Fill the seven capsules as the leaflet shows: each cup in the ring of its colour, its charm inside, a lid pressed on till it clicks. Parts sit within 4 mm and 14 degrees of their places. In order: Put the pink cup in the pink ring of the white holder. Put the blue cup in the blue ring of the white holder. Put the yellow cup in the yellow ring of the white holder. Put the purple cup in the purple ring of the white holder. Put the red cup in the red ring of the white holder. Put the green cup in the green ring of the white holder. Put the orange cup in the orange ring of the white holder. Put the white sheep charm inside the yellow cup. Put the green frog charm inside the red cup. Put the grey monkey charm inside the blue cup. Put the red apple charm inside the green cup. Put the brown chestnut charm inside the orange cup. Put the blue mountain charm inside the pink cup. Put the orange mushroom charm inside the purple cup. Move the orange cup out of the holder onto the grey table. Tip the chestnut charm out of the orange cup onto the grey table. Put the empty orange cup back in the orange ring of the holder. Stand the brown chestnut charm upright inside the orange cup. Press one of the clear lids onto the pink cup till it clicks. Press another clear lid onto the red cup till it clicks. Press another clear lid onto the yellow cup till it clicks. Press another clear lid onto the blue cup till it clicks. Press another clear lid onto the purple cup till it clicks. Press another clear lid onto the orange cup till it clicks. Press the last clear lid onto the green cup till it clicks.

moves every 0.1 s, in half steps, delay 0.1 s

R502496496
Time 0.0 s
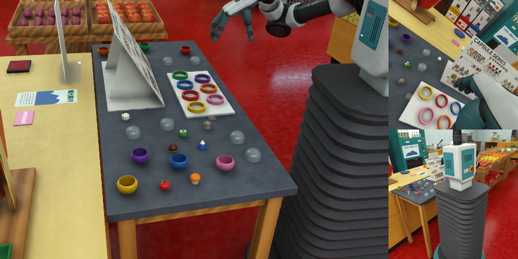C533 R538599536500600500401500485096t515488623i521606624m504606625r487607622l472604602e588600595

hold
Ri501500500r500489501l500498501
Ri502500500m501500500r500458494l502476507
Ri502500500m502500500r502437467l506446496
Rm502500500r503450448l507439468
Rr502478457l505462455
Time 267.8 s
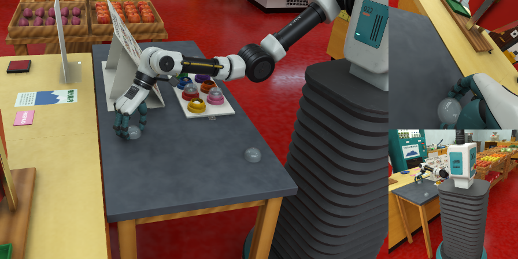C533 R464657485500600500433500425047t515513624i524574626m506577626r490540566l479539560e556613521

R522436514500490500500t504539489i498485496m499483494l500500497
R548428535500486500500t505543485i498479494m499479492r500500497l501500497
R573438557500484500500t504541485r500500497l501501497
R587452569500482500500t504541485i497476493m500477492r500500497
R593468573500482498500r500500497l500500498
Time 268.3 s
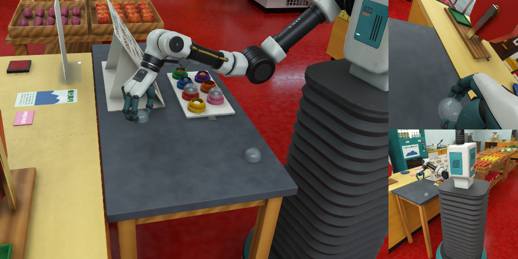C533 R474643493499600500442500419038t516521624i524573625m506574625r491540562l479540556e561620534

R595478575500482498500r499500497l500500498
R595486575500482498500
R597492575500484498500t504542484i498479494m499480493r500501498l500501498
R595496573500484496500
R589498569500484496500
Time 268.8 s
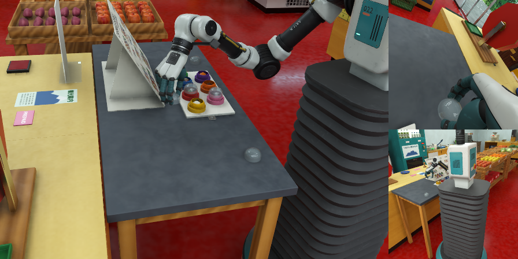C533 R498639512499600500454500411037t515520624i524571625m506572625r490540558l479540553e574624568

R577498559498486498500r499501499l500501499
R561498545498490498500
R542496527498492498500
R520498510500496498500t504541484r500501499l500501499
R506498500
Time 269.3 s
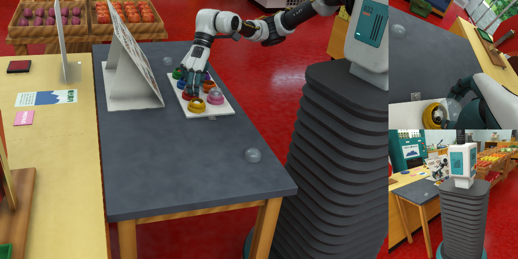C533 R513639525499600500464500407037t515520624i524571625m506573625r490541557l478541552e581607597

hold
hold
hold
hold
R500518498
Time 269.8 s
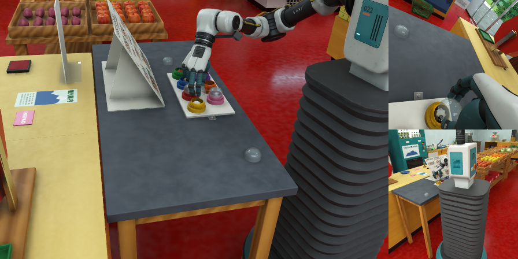C533 R513639525500600500463500407037t515520624i524571625m506573625r490542556l478542551e580607597

R498536498
R498538498
R500526498
R500514498
R502508498
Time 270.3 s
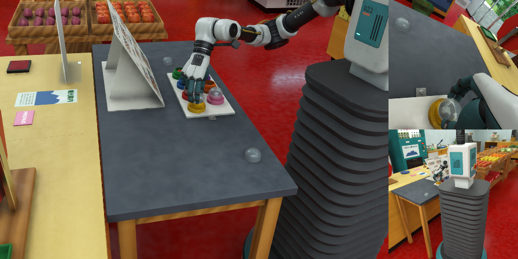C533 R513647524500600500463500407037t515520624i524571625m506573625r490542556l478542551e583614592

R502510498
R502516500
R500524500
R500530500
R500528500
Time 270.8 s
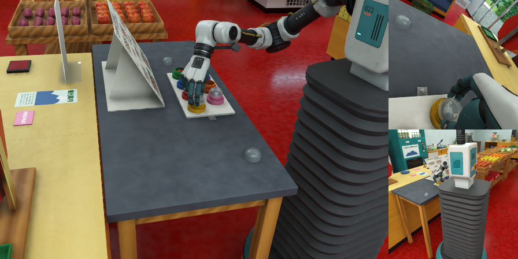C533 R512649524499600500464500407039t515518624i524572625m506573625r490542556l478542551e584616590

R502522502
R500506502
R502492502
R502482502
R502474500
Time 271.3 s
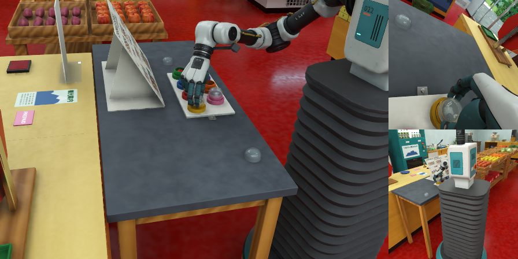C533 R512648525500600500463500407041t515517624i525572625m506574625r490542556l478542551e584614592

R502476496
hold
hold
hold
Rm499477491r500501499
hold
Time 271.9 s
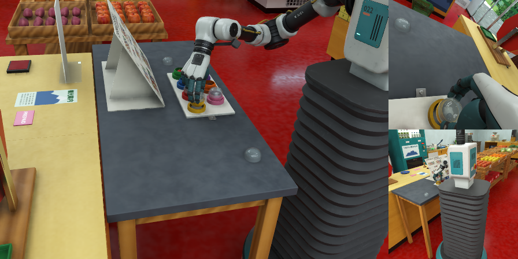C533 R513646524500600500463500407041t515517624i525572626m506574626r490542556l478542551e583613593

R502498500500506500500
R500498500500540500500
R502498498500576500500
R502496496500594500500
R502496496500600502500
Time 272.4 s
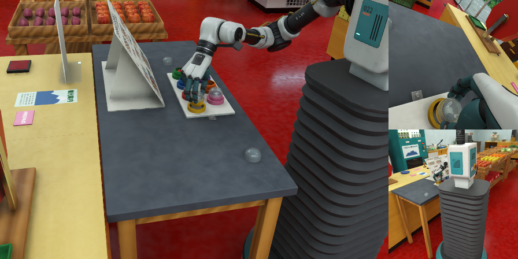C533 R512646525500600500434500425041t515517624i524572626m505574625r490543556l478542551e590621587

R500496498500598502500
R500498498502598500500
R500502496502568498500
R500508494
R498510498502506500500
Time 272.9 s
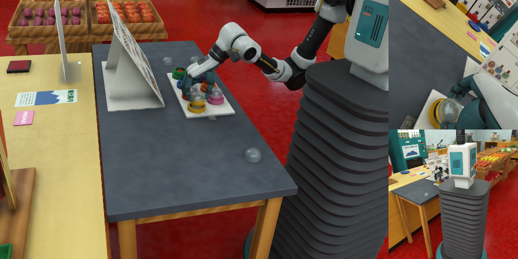C533 R512646524500600499401500487041t515517624i524572626m505574625r490543556l478542551e599638556

R498510500
R500508500
R502504498t503539488i497481495m500480493
Rt501517497i499492498m500491497
R502500496t500499500i500501500m500501500
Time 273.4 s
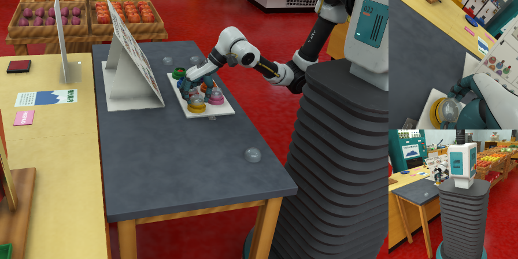C533 R512649524500600500401500488042t515516624i524572626m505574626r490543556l478542551e600638555

Rt500498500i500503500m500503500
Rt500496499i500505500m500505500
Rt500492500i500510500m500510500r500499504l501498502
Rt500495500i500508500m501507500l500499502
Rt500499500i500504500m501502500r500498507l500499504
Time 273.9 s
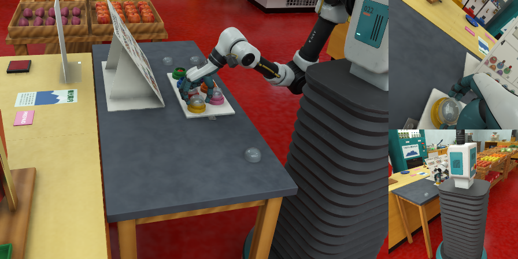C533 R512649524500600500401500488058t515509624i524581626m505582626r490542558l478541552e601638555

R502488498500498500500t500502500r500499504l500499503
R502466498500490500500t500503500l501497504
R498450488502478502500t500499500i500502500m500502500r500500502l501498503
R491454462502468502500m500503500r500499503l501499503
R481468432500462500500r500500502
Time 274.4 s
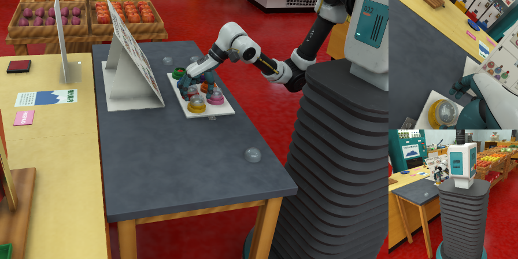C533 R512643523500600500402500478059t515510624i524584626m506584626r490540563l479538557e595637555

R475482408500460498500r500500502
R473492400500462500500l500501501
R473498398500462500500
R475498412500466502500
R483496434500474502500
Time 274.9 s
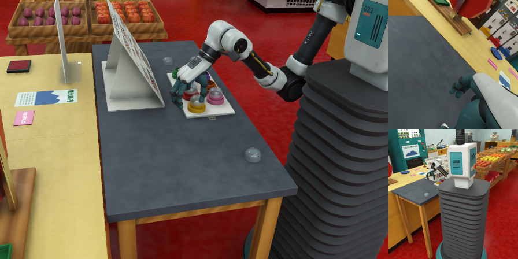C533 R505640500500600501416501446062t515508624i524585626m506585626r490540566l479539559e587635530

R491496460500484500500
R496496480498492500500
hold
hold
hold
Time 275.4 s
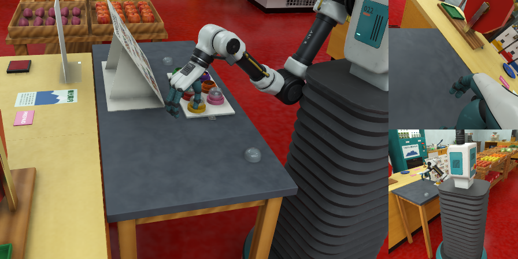C533 R503640492500600500422500438062t515508624i524585626m506585626r490540566l479539559e585634526

B499499502
B495497509
B489493521
B483489534
B477485545
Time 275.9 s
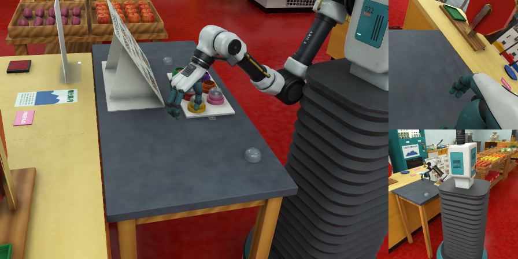C533 R505640489500600500424500435062t515508624i524585626m506585626r490540566l479539559e586634527

B471481556
R504496500 B467478565
B464476571
B462474576
B462473578
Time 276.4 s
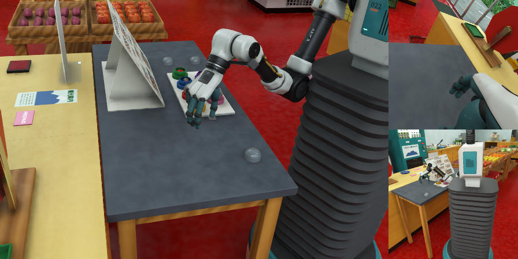C533 R520640477500600500441500420062t515508624i524585626m506585626r490540566l479539559e591634532

B462472578
B462473575
B464475572
B468478565
B471481558
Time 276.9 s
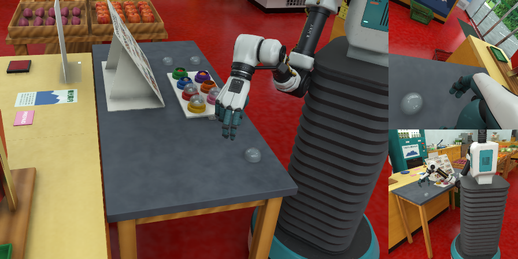C533 R539640468500600500463500407062t515508624i524585626m506585626r490540566l479539559e594634538

B476484547
B482488535
B489493523
B495497511
hold
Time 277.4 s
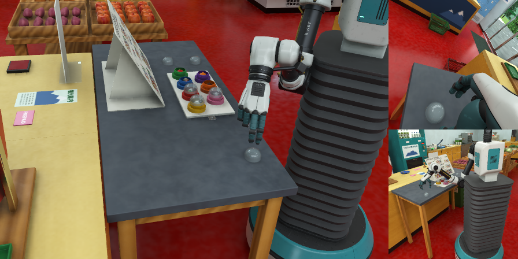C533 R553640465500600500478500402062t515508624i524585626m506585626r490540566l479539559e596634542

hold
hold
hold
hold
hold
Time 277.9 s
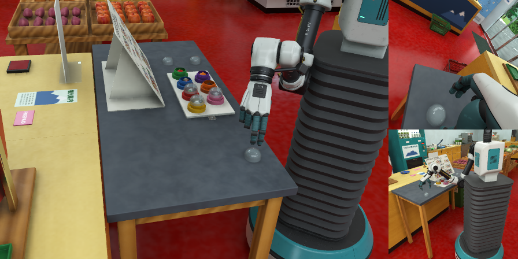C533 R553640464500600500478500402062t515508624i524585626m506585626r490540566l479539559e595634542

hold
hold
R502510496500498500500
R500524492500496500500
R500544494
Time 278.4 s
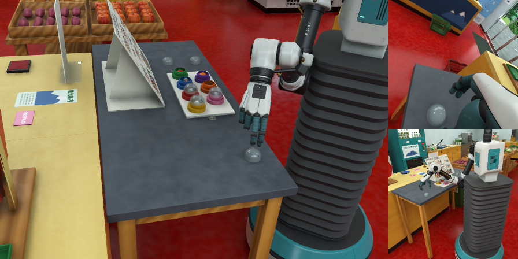C533 R553643463500600500480500402062t515508624i524585626m506585626r490540566l479539559e595634543

R502554498
R504552502
R502542502
R502532502
R502524500t500506500i499495500m500495500
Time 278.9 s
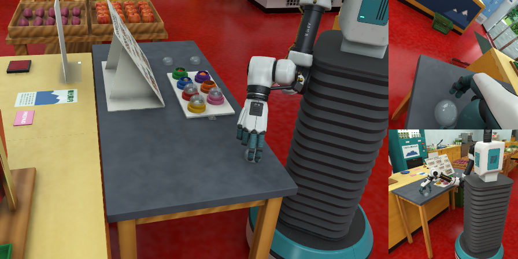C533 R553655463500600500480500402062t515508624i524585626m506585626r490540566l479539559e597636547

R502512500
R502504500i500495500m500495500
Rt500504500i500495500m500495500
Rt500504500i500495500m500494500
Rt500504500i500494500m500494500
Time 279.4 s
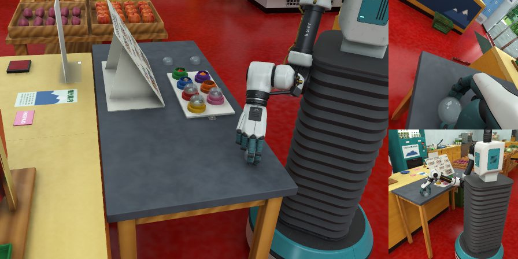C533 R553657463500600500480500402047t515515624i524577626m506578626r490540566l479539559e598636548

Rt500499500i500494500m500499500
Rt500503500i500498500m500498499
R504488502500498500500t501517498i499494499m500493498r500500498l500500499
R504470502500492502500t503533492i499487496m500485495r500500497l500500497
R508448502500486502500t504543485i498479494m499479493
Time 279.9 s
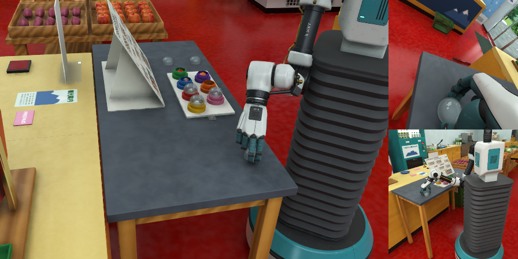C533 R553655463500600500482500402042t515518624i524574626m506575625r490540564l479539558e597636547

R518428508500480500500m499479492r500500497l501501497
R528420514500478500500t504542484i497477494m499477492r500500497
R534424518500478500500r500500497l501501498
R534440514502482500500r500500497l500500498
R526456512502486500500
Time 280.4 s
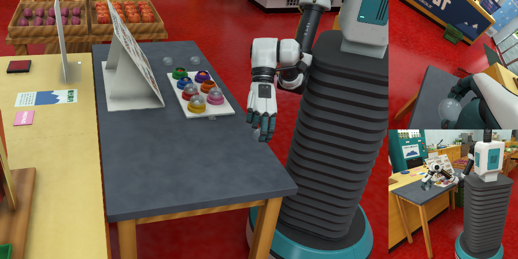C533 R559638466499600500499500400037t515520624i523572625m506573625r490540560l479540554e595634543

R518472508500490498500r500501497l500500498
hold
hold
Rr499501499l500501499
hold
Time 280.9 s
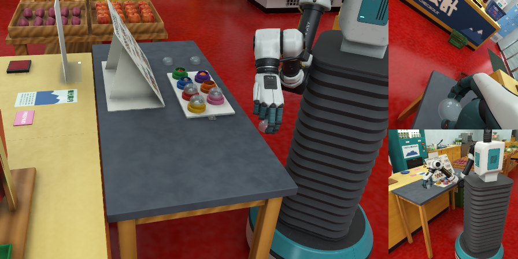C533 R561635467500600500504500400037t515520624i523572625m506573625r490542557l479541552e594634542

B500500499
Rr500501499l500501499 B499497493
B498491481
B497485467
B495479455
B493474443
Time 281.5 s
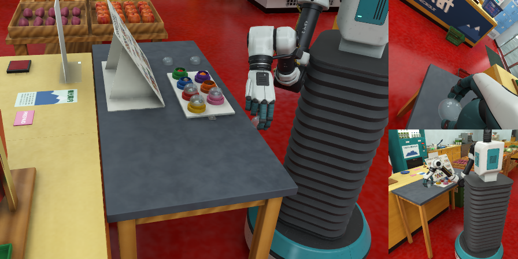C533 R551635476500600500497500400037t515520624i523572625m506573625r490542556l478542551e588634551

B492470434
B491467428
B490466424
B490465422
B491466425
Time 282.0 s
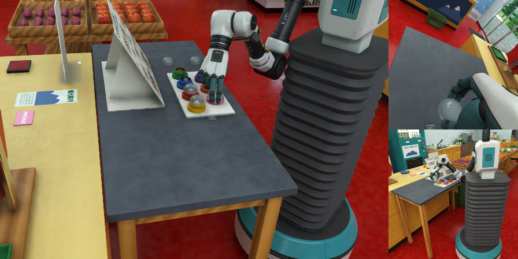C533 R521635517500600500472500404037t515520624i523572625m506573625r490542556l478542551e576634581

B491468428
B492472435
B493476445
B495480456
B497486470
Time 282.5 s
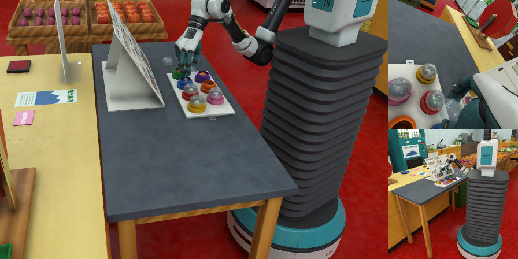C533 R504635560500600500450500413037t515520624i523571625m506573625r490542556l478542551e572634607

B499492484
R502498496502500500500
hold
hold
hold
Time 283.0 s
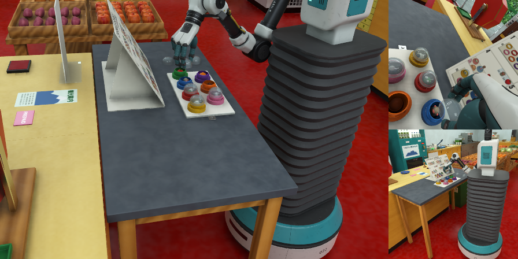C533 R502635568500600500446500416037t515520624i523571625m506573625r490542556l478542551e572634610

hold
R502518498
R504538490500498500500
R506550488
R506546490
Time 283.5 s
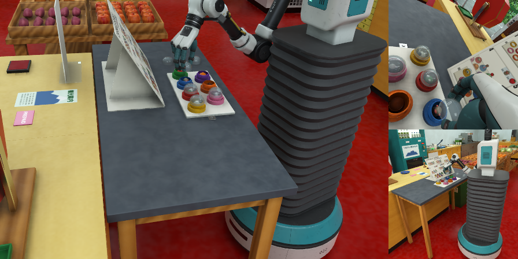C533 R502640567500600500447501415037t515520624i523571625m506573625r490542556l478542551e575635610

R506534494
R504518496
R502506498498498502500
R502504498
R502510500
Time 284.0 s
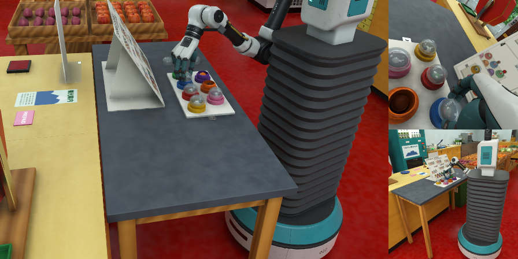C533 R502647566500600500448500415037t515520624i523571625m506573625r490542556l478542551e578636611

R502516500m500480493r500501500
R502524500
R502530500502500498500
R502530500
R502524500
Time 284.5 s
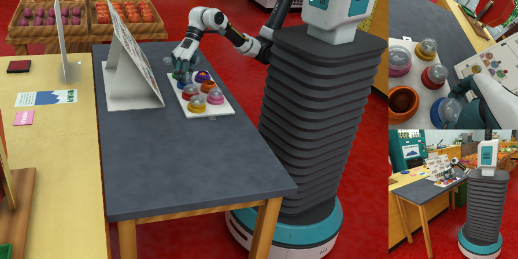C533 R502649566498600499448498415039t515518624i524572625m507573625r490543556l478542551e579636612

R504508500
R504494500
R502484500
R504476500m499477491
R504478500
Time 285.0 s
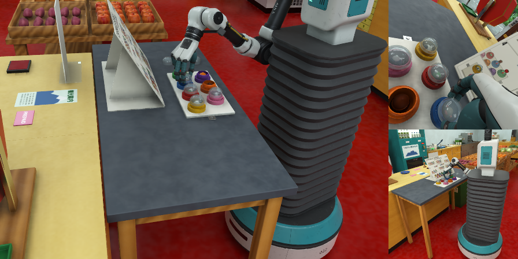C533 R502648566500600500448500415041t515518624i524572626m507574626r490543556l478542551e578636611

R504486498
hold
hold
hold
R500502498
R498508496
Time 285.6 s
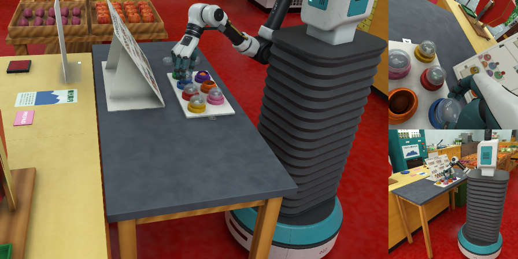C533 R502646566500600500448500415041t515517624i524572626m507574625r490543556l478542551e577636611

R500510498
R502510498
R502506500
R502502498t504535490i498483495m499483494
R502500500t501512498i499494499m499494498
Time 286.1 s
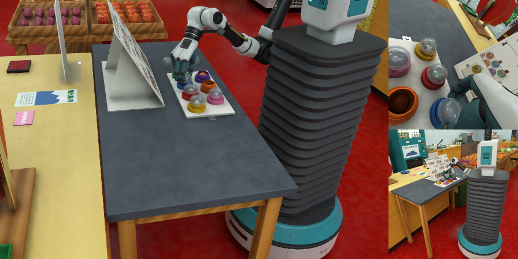C533 R501649565500600500448500415042t515517624i524572626m507574626r490543556l478542551e578636611

Rt500499500i500501500m500501500
Rt500497500i500503500m500503500
Rt500496500i500505500m501505500
Rt500492500i499510500m500510500r500498503l500498503
R502498498t500495500i500507500m500507500r500499503l500499503
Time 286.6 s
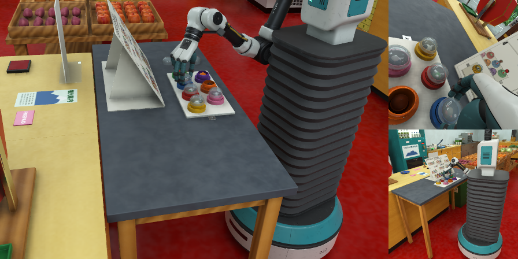C533 R501649565500600500448500415054t515511624i524579626m507581626r490543557l478542551e578636611

Rt500499500m499502500r500498506l501498506
R504482498t500502500l500499504
R504458500i500499500l500500503
R496440516500498500500t500499500i500502500m500502500r500500502l500500502
R481440544500494500500r500500502
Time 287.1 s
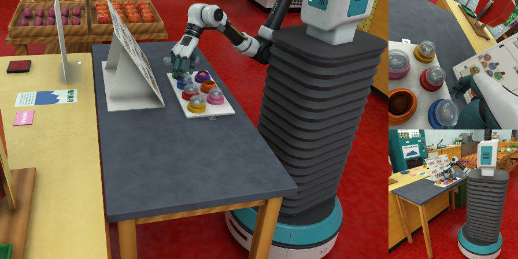C533 R501643566500600500448500414058t515510624i524583626m506584626r490541563l478540557e575635611

R469454568500500500500r500500502
R463476579500516500500r500500502l501500501
R465492572500532500500
R471496556500538500500
R475496544500540500500l500499501
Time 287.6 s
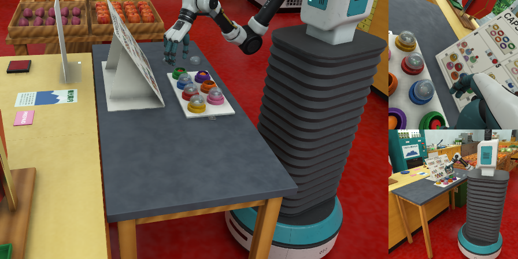C533 R492637584500600500435500424061t515509624i524585626m506585626r490541566l479540559e565632633

R479496536500540500500
R477498538500538502500
R473498546500534502500
R471498558502528500500
R471496568500524500500
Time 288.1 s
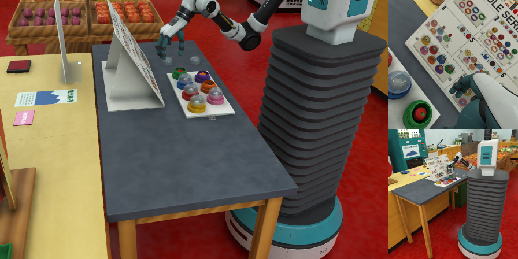C533 R485637595500600500415500448061t515509624i524585626m506585626r490541566l479539560e565631642

R477496566500524500500
R487496554500532500500
R493496544500538502500
R495496540500540502500
R491496538502540500500
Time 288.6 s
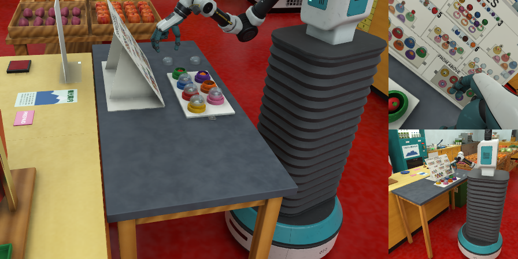C533 R481637609500600499403499474062t515509624i524585626m506585626r490541566l479539560e564627654

R487498538502542500500
R485498536500540500500
R483498536500540500500
R475496544502536500500
R465496558502526500500
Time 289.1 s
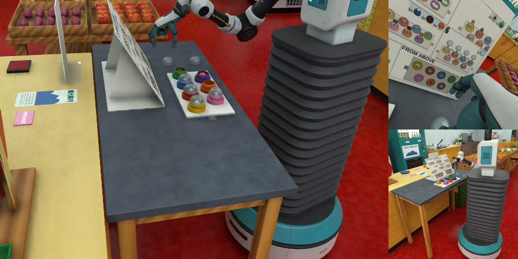C533 R477637619500600500400500509062t515509624i524585626m506585626r490541566l479539560e563626653

R453496577502514500500
R445496589
R433496587
R419494575500498502500
R419494553500488502500
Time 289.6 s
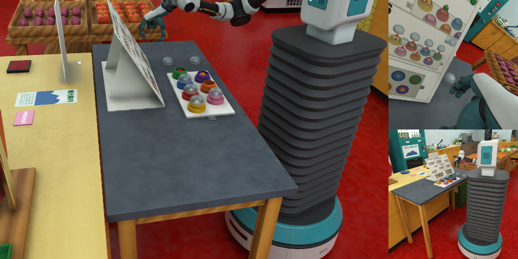C533 R460637640500600500401500515062t515509624i524585626m506585626r490541566l479539560e555613668

R434494531500474502500
R444498515500464502500
R446502505500460502500
R440512497500466502500
R432524483500478502500
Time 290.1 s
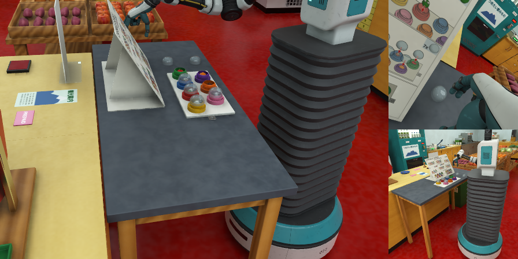C533 R444638645500600500401500488062t515509624i524585626m506585626r490541566l479539560e545608662

R436532473
R450530469502500502500
R472520478
R490506486
hold
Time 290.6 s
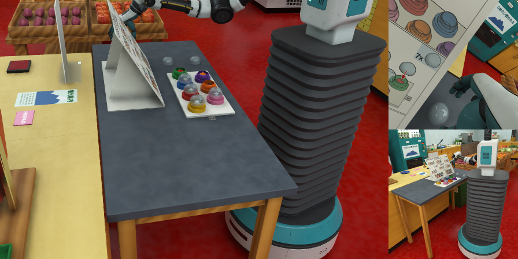C533 R433645640500600500401500485062t515509624i524585626m506585626r490541566l479539560e536605646

R504496498
hold
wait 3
R504494498
hold
hold
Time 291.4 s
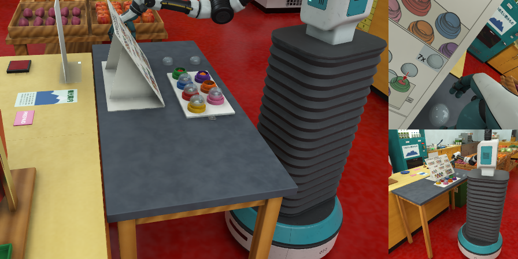C533 R433645640500600500401500485062t515509624i524585626m506585626r490541566l479539560e537606645

hold
R504514500
R504534500
R504544498500500498500
R504540498
R504532498
